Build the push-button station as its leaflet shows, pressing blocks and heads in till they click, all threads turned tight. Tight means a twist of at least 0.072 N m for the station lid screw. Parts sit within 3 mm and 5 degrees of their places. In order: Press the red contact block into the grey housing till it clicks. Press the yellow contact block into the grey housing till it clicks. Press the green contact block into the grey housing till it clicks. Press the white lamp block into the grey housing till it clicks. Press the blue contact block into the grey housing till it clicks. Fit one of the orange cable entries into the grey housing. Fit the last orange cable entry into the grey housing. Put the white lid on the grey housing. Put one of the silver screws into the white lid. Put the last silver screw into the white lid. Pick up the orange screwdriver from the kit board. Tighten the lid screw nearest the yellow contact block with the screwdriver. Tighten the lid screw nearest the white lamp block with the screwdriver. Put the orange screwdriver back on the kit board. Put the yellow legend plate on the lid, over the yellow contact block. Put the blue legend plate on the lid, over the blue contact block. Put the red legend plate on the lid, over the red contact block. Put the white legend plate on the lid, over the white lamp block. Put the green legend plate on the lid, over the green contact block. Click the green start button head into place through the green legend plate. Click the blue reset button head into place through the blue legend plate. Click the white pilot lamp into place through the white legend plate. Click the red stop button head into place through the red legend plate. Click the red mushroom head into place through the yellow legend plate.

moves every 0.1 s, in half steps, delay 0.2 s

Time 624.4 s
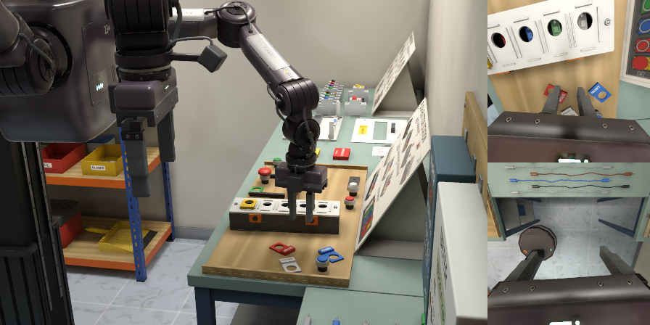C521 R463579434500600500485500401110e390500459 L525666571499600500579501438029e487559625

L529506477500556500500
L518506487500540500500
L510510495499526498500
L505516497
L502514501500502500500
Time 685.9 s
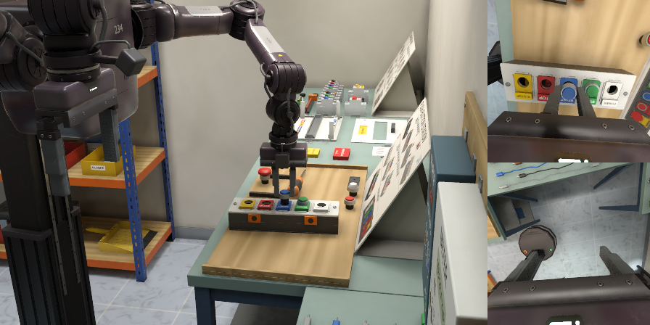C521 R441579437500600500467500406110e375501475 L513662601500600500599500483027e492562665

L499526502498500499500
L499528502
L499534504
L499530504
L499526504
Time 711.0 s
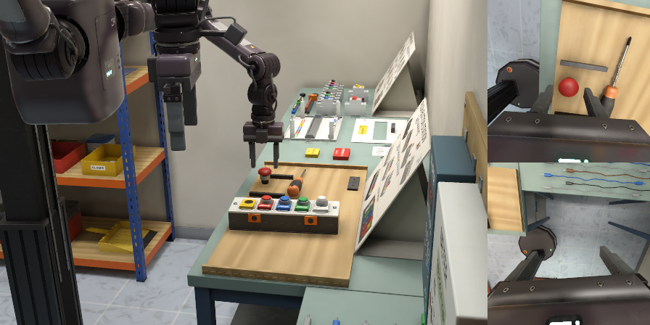C521 R469579475500600500493500400110e395501494 L503670668500600500598500482054e455565712

hold
hold
L498498501500500500460
L498498501500500500460
L498498499500500500460
hold
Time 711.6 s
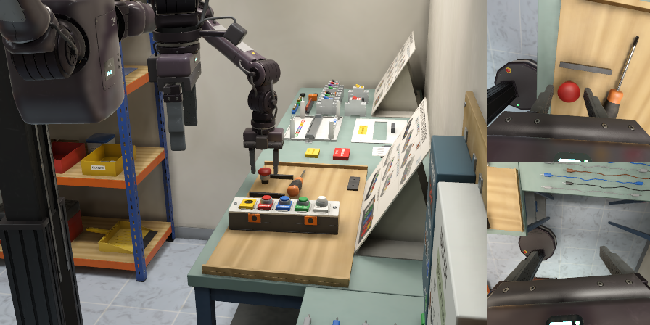C521 R469579475500600500493500400110e395501494 L503672669500600500598500482054e456565711

hold
L499500502500500500460
L498500501500500500490
L498500501500500500490
L498500501500500500490
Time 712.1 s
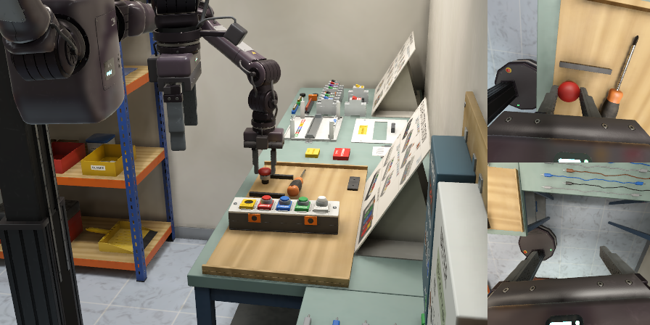C521 R469579475500600500493500400110e395501494 L503672668500600500598501482037e456565711

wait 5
L498482501
L497466497
L495458480
L489458457
L484460425
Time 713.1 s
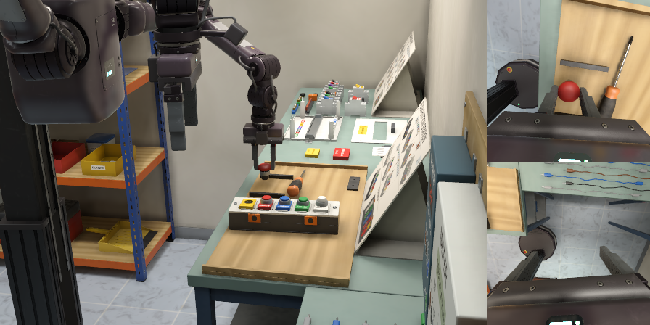C521 R469579475500600500493500400110e395501494 L503666665500600500598500482037e455563712

L477468398
L475470385e549494445
L475468378
L473466378e553490424
L473468378498500499500e552476413
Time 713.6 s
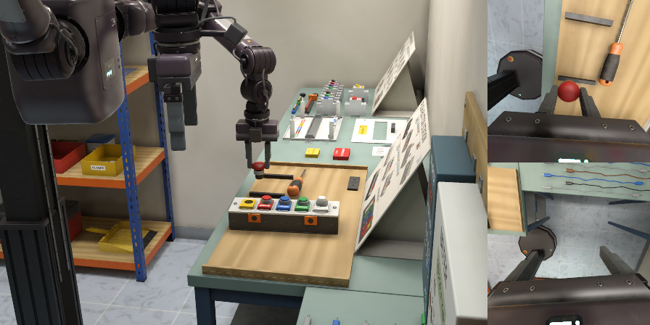C521 R469579475500600500493500400110e395501494 L498657639500600501598500482037e466561700

Re507500498 L474472386e548462406
L475478397e537470409
L481490422
L487502444
L491518473
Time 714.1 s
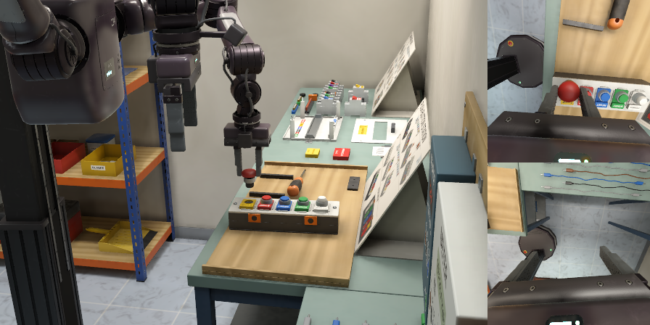C521 R469579474500600500493500400110e395501494 L491651610500600500598500482037e477555677

L496528493
L498520501
hold
hold
hold
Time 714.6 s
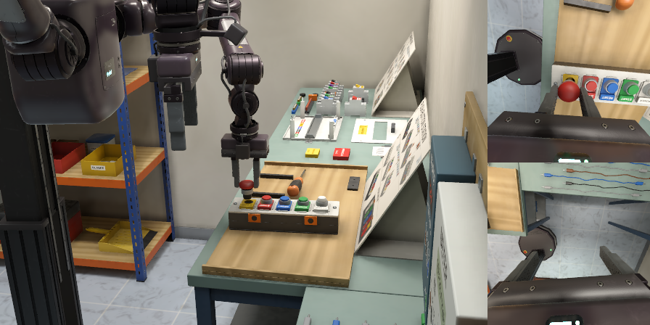C521 R469579475500600500493500400110e395501494 L490656606500600500598500482037e478558673

L502506501501502498500
L503516503
L501522502
L499522502
L497524503
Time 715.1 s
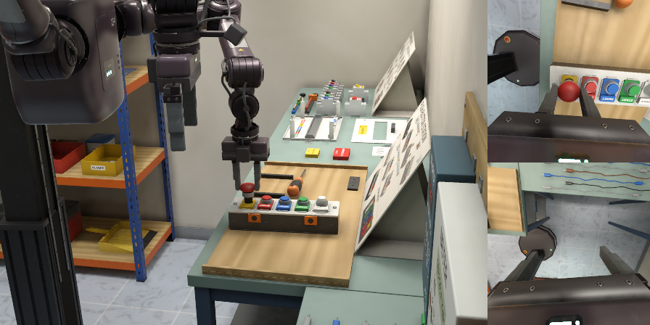C521 R469579475500600500493500400110e395501494 L491659605500600500598500481037e478560672

L497528503
L497528503
L497534503
L497534503
hold
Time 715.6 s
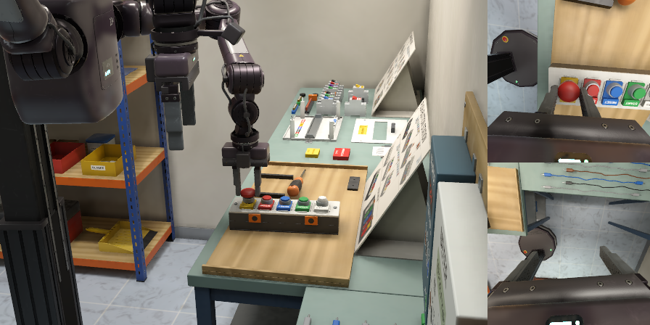C521 R468579475500600500493500400110e395501494 L491662605501600500598499481038e478562671

L495514503
L494502505
L495494503
L495490503
L495488503
